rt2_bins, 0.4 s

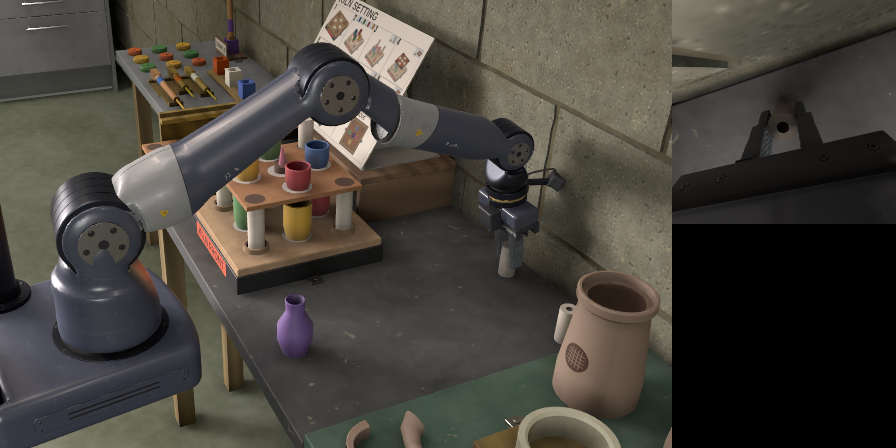R 730 -126 37, 19 -2 -98, -14 -99 0, 28. Base. Camera -187 -949 760, 48 72 -49, 84 -54 3

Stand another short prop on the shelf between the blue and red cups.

0 126 130 143 128 128 128 199 128 128 128
